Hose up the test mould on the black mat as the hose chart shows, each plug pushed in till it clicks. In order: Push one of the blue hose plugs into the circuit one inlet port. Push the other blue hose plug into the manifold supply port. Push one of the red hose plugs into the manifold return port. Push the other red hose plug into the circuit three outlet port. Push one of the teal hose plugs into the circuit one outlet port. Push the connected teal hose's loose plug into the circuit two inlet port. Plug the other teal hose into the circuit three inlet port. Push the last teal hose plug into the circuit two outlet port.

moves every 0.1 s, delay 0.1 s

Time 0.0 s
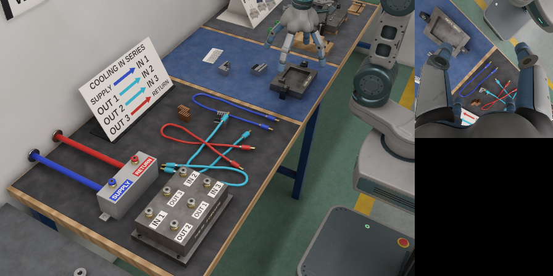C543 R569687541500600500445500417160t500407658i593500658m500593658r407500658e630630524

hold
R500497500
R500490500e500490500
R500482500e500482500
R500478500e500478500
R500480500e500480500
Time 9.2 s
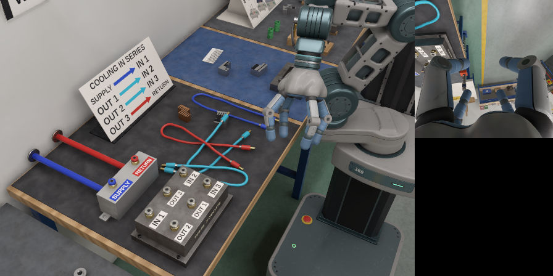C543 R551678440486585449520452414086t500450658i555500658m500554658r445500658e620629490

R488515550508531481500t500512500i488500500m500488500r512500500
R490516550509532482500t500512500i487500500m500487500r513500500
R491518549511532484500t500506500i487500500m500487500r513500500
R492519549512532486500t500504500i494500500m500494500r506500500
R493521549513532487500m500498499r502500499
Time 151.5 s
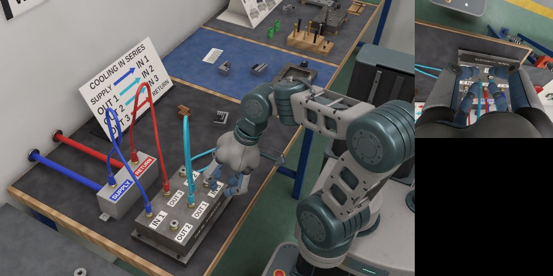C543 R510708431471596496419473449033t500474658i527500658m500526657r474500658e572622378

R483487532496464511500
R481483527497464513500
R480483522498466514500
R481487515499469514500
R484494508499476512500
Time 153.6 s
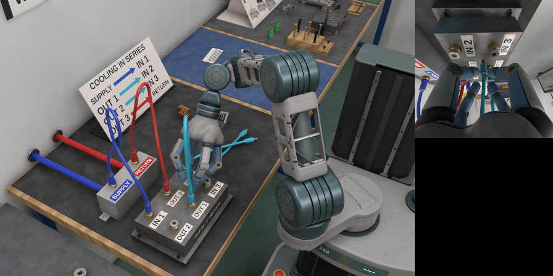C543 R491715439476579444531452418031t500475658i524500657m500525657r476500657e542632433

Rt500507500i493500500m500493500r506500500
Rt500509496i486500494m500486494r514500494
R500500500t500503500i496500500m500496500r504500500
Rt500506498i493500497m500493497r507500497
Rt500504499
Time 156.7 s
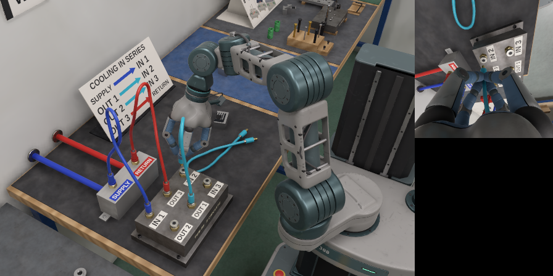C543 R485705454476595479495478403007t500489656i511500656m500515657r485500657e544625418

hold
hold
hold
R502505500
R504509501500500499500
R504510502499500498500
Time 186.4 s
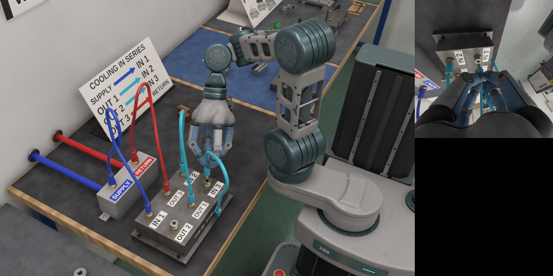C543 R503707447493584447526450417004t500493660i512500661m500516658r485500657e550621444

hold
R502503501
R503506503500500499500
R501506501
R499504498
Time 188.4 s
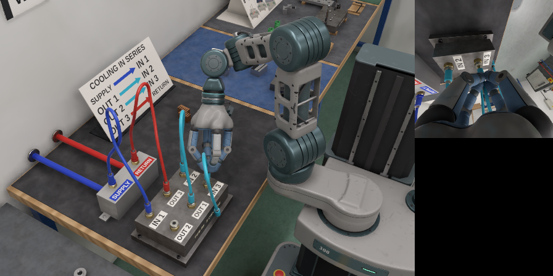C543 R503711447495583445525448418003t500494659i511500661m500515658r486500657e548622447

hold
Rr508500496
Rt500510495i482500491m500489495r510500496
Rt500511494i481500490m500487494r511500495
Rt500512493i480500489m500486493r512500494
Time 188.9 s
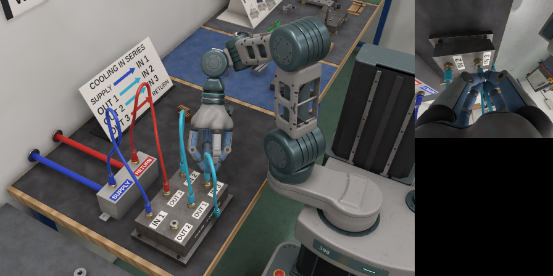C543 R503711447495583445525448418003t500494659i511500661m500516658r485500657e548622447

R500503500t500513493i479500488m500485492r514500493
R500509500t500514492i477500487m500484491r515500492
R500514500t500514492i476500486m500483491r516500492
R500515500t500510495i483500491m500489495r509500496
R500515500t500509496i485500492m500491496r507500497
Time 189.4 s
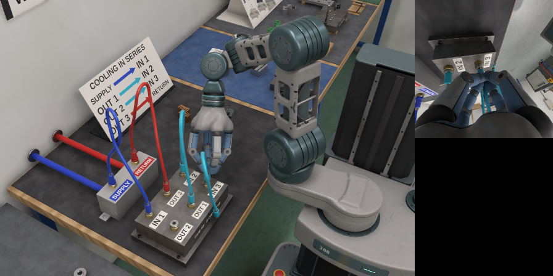C543 R503714447494583445525448419002t500494659i511500661m500516657r486500657e548622448

hold
R501508498501500498500i484500492
hold
R501506497
hold
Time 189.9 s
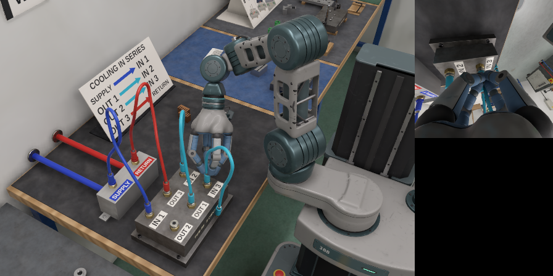C543 R502716448494583445525448419002t500494659i512500661m500515657r485500657e547622449

hold
hold
hold
hold
R501503497
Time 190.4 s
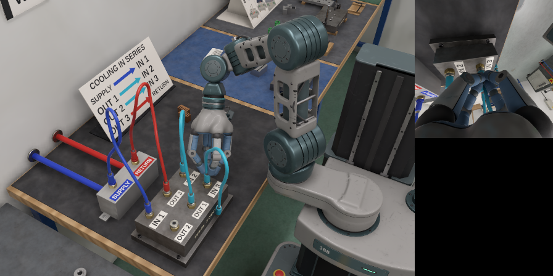C543 R502716448494583445525448418002t500494659i512500661m500515657r485500657e547622448

R501501497
R501498497
R501497497
R500497497r509500496
R500498498
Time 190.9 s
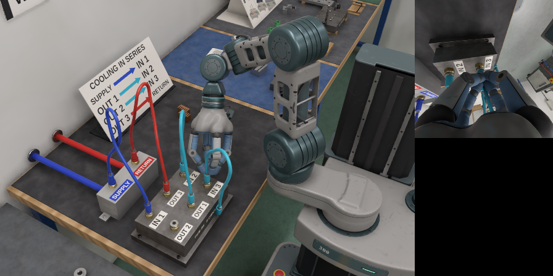C543 R503715448495584445524448418001t500494660i512500661m500514657r485500657e548622448

hold
hold
hold
hold
Rt500507496i487500493m500494497r507500497
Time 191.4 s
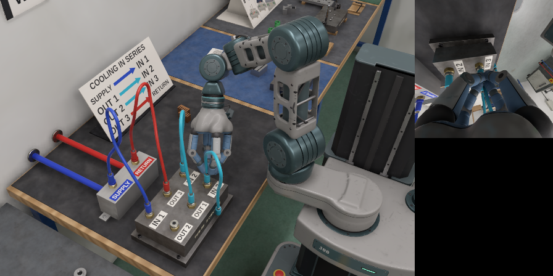C543 R503715447495584446524448418001t500494660i512500661m500514657r485500657e548622447

Rt500496498i498500496m500501499r499500499
Rt500484500i510500497m500509500r491500500
Rt500481499i514500497m500512500r489500500
R500499498t500484499m500513501r488500501
Rm500511501r491500501
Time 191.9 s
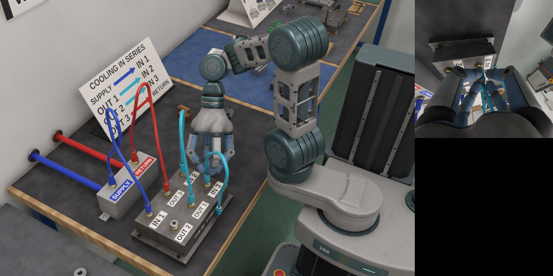C543 R503714447495584445524448418024t500478659i521500658m500522657r478500657e548622447

Rm500504500r497500500
Rm500499500
Rm500498500r501500500
Rr501500500
hold
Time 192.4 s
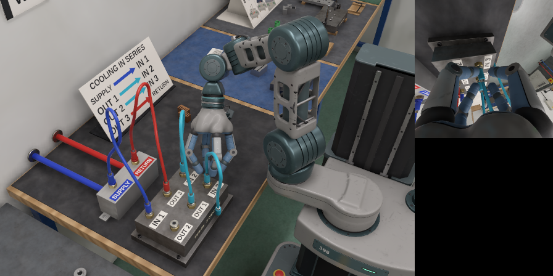C543 R503714447495584445524448418034t500474657i526500658m500527657r473500657e548622447

hold
R501497506
R504490516
R507486524501501500500
R508485525502502499500
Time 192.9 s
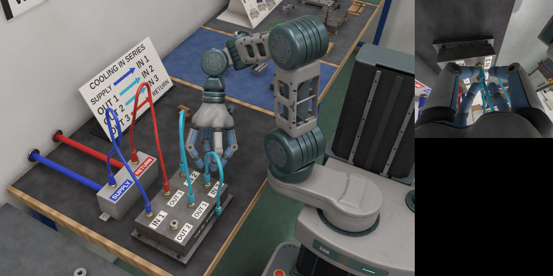C543 R504712451495584446524448418034t500474657i526500658m500527657r473500657e548622449

R511491522505507495500
R516500519510514491500
R520510513515521489500
R524518506519527489500
R523519500519525491500
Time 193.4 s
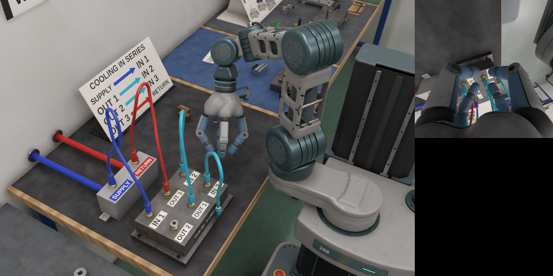C543 R512712462495592462496461408034t500474657i526500658m500526657r473500657e554621443

R518513495514518495500
R511508493510512497500
R507506493508510498500e498505462
R506506492507509499500e485501457
R507506490507509499500e484499458
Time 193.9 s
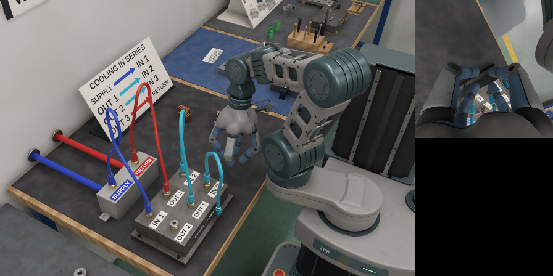C543 R519718460493598483467482407034t500474657i526500658m500526657r473500657e561624420

R509505491507509499500e490499463
R509504487508510500500e495499458
R508503480510511502500e501499451
R509502475511512504500e509499448
R510502475510512504500e519498453
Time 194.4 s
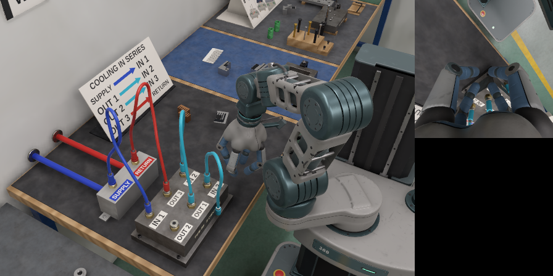C543 R523720453489599500450494414034t500474657i526500658m500526657r473500657e556623397

R509501473510512505500e530499456
R507498468510510508500e544499457
R506495463510509510500e560499462
R505493461510508511500e573499475
R499489459510506513500e582499491
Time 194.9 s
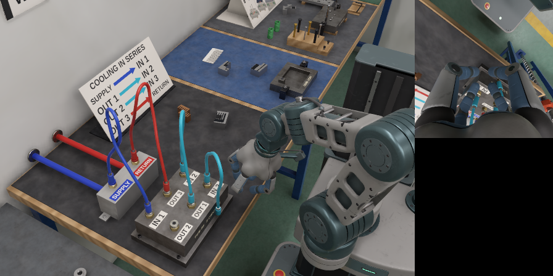C543 R526719437477595521434501425034t500474657i526500658m500526657r473500657e575623374

R494486456511504515500e581498510
R489487458510503516500e561498524
R484491465509502515500e531496527
R481499477506501511500e503496520
R482508490503500506500e484497510
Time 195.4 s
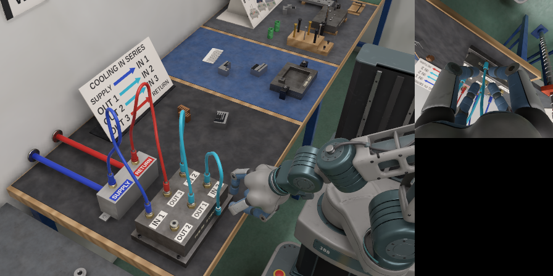C543 R521713418455581539430495429034t500474657i526500658m500526657r473500657e608622378

R488511498e482498503
hold
hold
hold
hold
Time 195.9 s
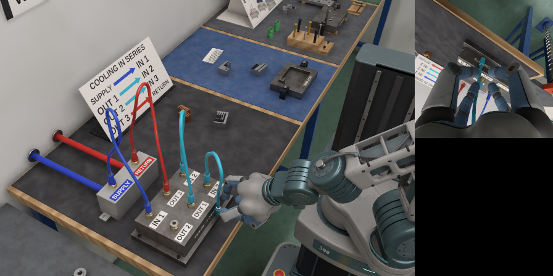C543 R516716417453579540430494429034t500474657i526500658m500526657r473500657e602621381

hold
R500509512503496502500e495500504
R500517523506492505500e489501509
R493520521506493505500e480504512
R483518512505495504500e473507512
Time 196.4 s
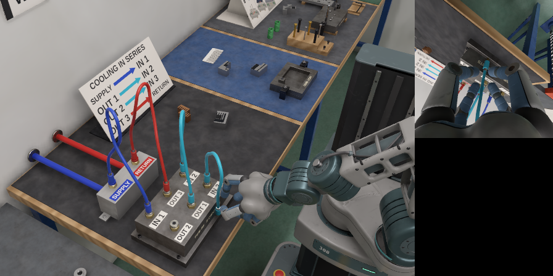C543 R516720423447574541435495424034t500474657i526500658m500526657r473500657e600621383

R481516506
R485514505501499501500
R490511504
R494508503
R497507503
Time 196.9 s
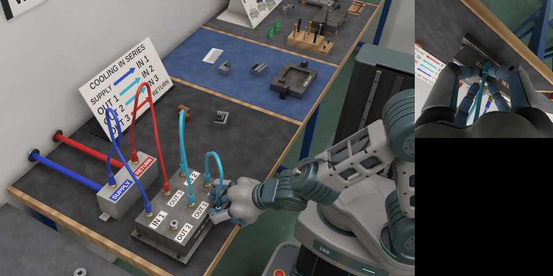C543 R508727425443571541438495422032t500474657i526500658m500524656r473500657e588624386

R498507504t500506500i494500500m500498502r506500500
Rt500512500i487500500m500493502r512500500
Rt500512500r512500500
Rt500505500i494500500m500494503r505500500
R497501503t500502500i500500499m500499502r505500500
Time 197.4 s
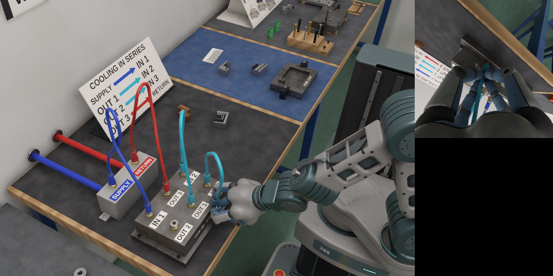C543 R508729425443572540438495421012t500484658i516500658m500515655r482500658e586625387

Rt500499500i500500499m500498502r502500499
Rt500506497i489500495m500496497r510500495
hold
hold
Rm500498499
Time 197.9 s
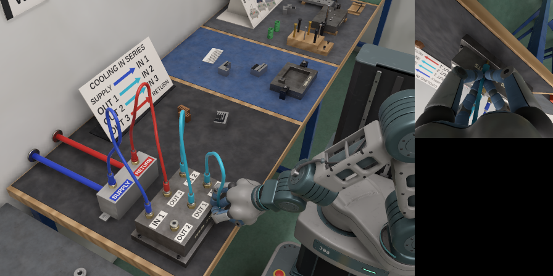C543 R508729425444572541438496422008t500485657i516500657m500511655r484500657e586625387

R498500503
R499496502
R501492501
R503484499
R505479497
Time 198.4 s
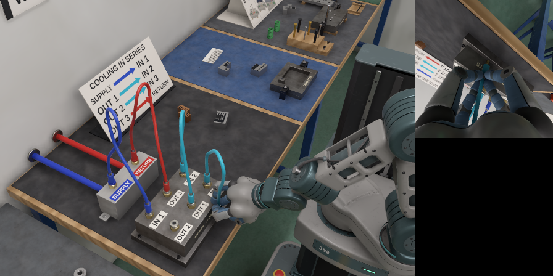C543 R509727426444572541437496422007t500485657i516500658m500511655r484500657e588624386

R504478497
R502481498
R501488500t500505498i493500497m500497499r509500496
Rt500506497i492500496m500496498r510500495
Rt500507497i491500495m500495497r511500494
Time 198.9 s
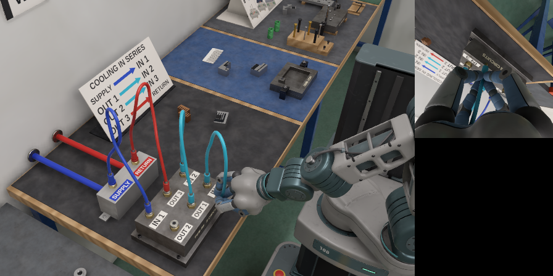C543 R511718425444572541438496422006t500486657i512500656m500511655r485500657e597622385

Ri490500495m500494497r512500494
Rt500508496i489500494m500493496r513500493
Rt500509496i488500494m500492496r514500493
Rt500509495i487500493m500491495r515500492
Rt500510495i485500492m500489494r516500491
R499499499t500508496i489500494m500493496r512500494
R498491497t500504498i495500497m500499499r506500497
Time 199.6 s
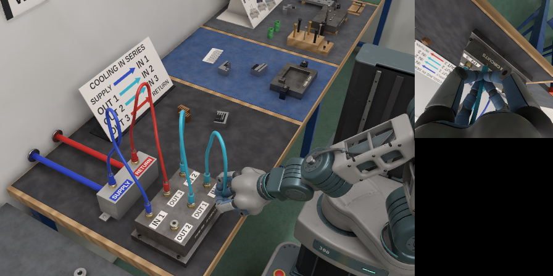C543 R511718425444572541438496422005t500486657i511500656m500511654r486500656e597622385

R496483495499500500500
R493479490497501499500r507500497
R489477484496503499500t500505498i493500497m500497499r508500496
R482477479493504499500t500498501i498500502m500501503r498500501
R477478476490506498500
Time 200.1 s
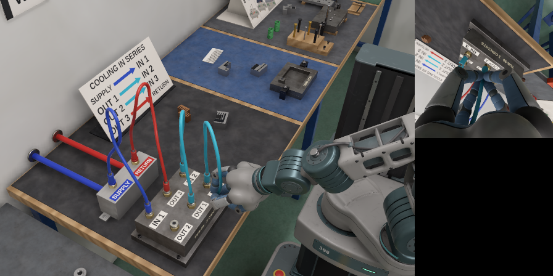C543 R507708419446574539435493424006t500486657i512500656m500512655r485500657e601621384

R471481478486508497500i497500501m500500502
R468485480483509497500i495500500m500496501
R465491486481511497500i494500499m500495500
R465496492481512496500i494500499m500494500r502500499
R468501498483511496500i493500499m500493499
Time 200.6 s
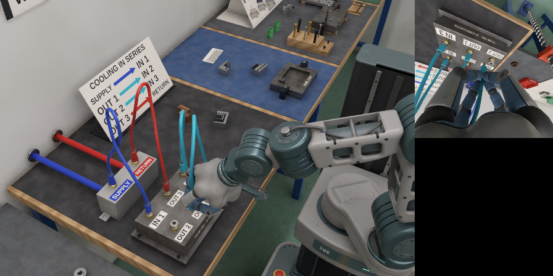C543 R491701409456586525423477441009t500484658i510500659m500512659r481500659e590622381

R474505502486509496500i492500499m500492499
R485507503491505498500i492500498m500490498
R494505502t500508496i485500491m500484491r514500493
Rt500521488i466500474m500465474r533500479
R501500500500500500500t500505500i493500497m500491497r508500499
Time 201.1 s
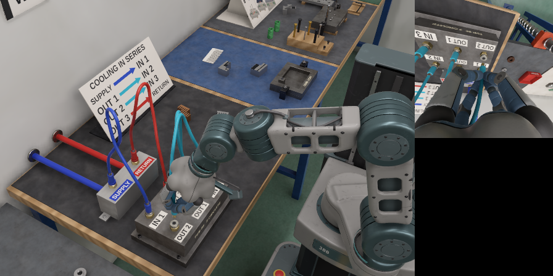C543 R482703409462591514416471455005t500487657i509500660m500510660r483500658e574624384

R500500500t500501499i489500494m500488494r506500497
Rt500511493i473500483m500473483r521500488
Rt500516490i467500478m500466478r528500483
Rt500515492m500467479
Ri468500479
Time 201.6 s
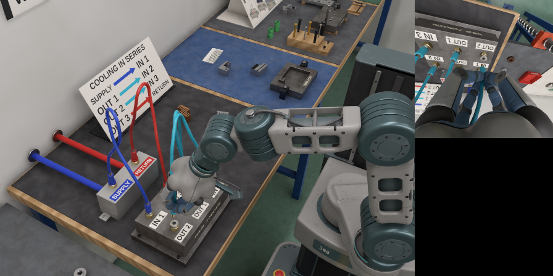C543 R482703409462591514416471455003t500488656i509500660m500510660r484500658e574624384

hold
hold
R498503500499500496500
R496505500498500492500
R494507500497500490500
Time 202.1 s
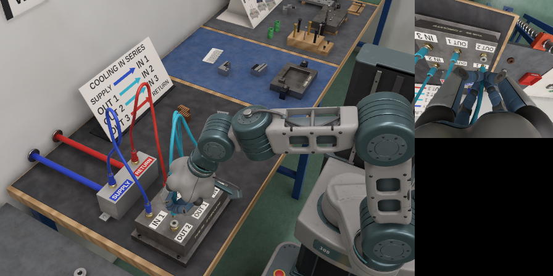C543 R482704409465593513415474455003t500488656i509500660m500509661r484500658e573624384

R495507500497500491500
R497504500498500495500t500518489i463500474m500463474r531500480
Rt500518490i464500475m500464475r530500481
Rt500515492i468500479m500468479r526500484
hold
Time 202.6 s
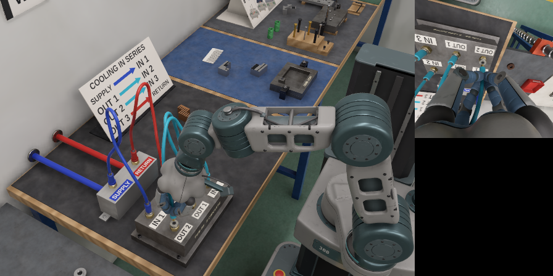C543 R480706409475596509412481456002t500488656i509500660m500509661r484500658e565626385

hold
R502504499501500501500
R504507498501500502500
R502506499
R499504500500500501500
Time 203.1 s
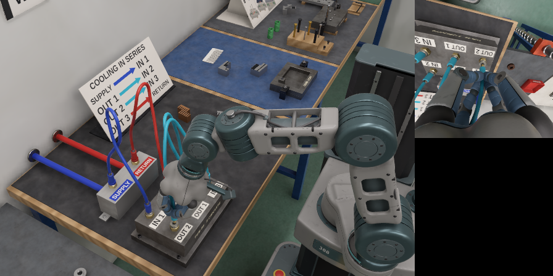C543 R481708408473596510413480456003t500488657i509500660m500509661r484500658e566625385

R497503501
R498503501501499501500
R500502500502499503500
R502503499502500504500
R503503499
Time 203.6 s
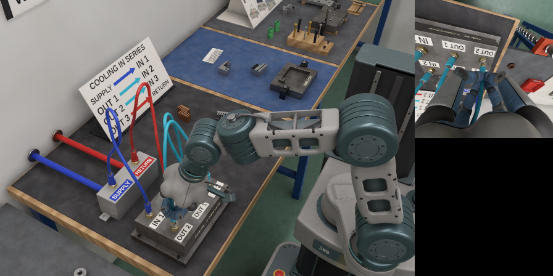C543 R481709408470595511414478455003t500488657i509500660m500509661r484500658e567625385

R501503499500500501500
R500504500
R500504500t500517490i465500476m500465476r529500482
Rt500520488i461500471m500461471r533500477
R500503500t500523485i457500466m500457466r537500473
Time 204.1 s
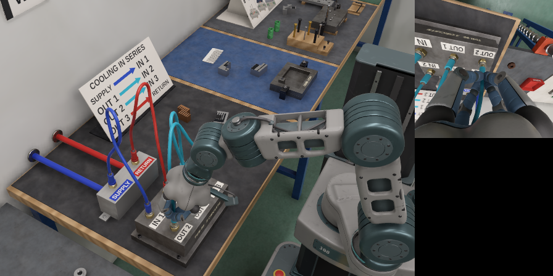C543 R481710408468594512414476455002t500488656i509500660m500509661r484500658e568625385

Rt500526482i453500460m500453460r541500468
Rt500528479i450500454m500450454r544500462
R499504500t500531476i447500448m500448448r547500457
R500509500t500531477
R500514501i448500449m500448449r547500458
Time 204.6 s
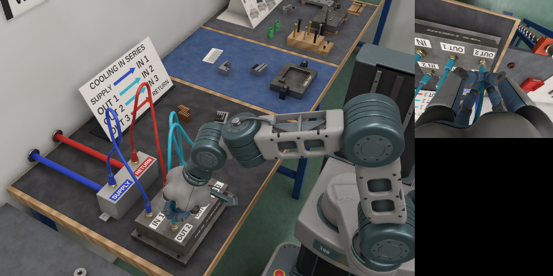C543 R481711408468594512414476455002t500488656i508500660m500509660r485500658e568625384

R500516501
R500518500t500529479i449500452m500449452r545500461
R500520500t500526482i452500459m500453459r542500467
R501519500t500523485i456500465m500457465r537500472
R501519500500500498500t500520488i461500471m500461471r533500478
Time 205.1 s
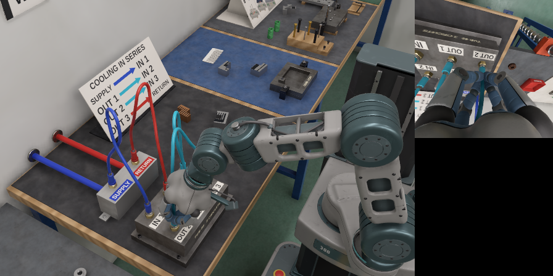C543 R481714408466593512414475455002t500488656i508500660m500509660r485500658e567626385

Rt500516491i466500477m500466477r528500483
Rt500513493i471500482m500471482r523500487
Rt500509496i477500487m500477487r517500491
R501518500t500505498i483500491m500483491r511500495
R501513500t500504499i485500493m500484492r510500496
R501507500m500484492
R501501500r510500495
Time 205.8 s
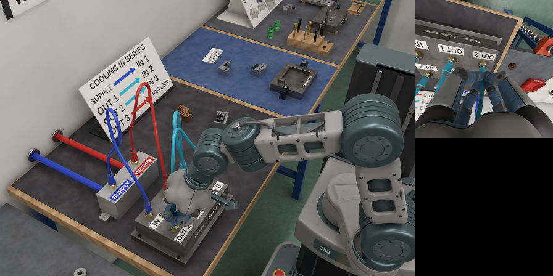C543 R481713408466593512414475455003t500488657i509500660m500510661r484500658e568626385

R501496500t500504498i484500492
R500496500
R500498500t500505498m500483491r511500494
Rt500506497i482500490m500482490r512500494
Ri481500489m500480489r514500493
Rt500507496i480500488m500479488r515500492
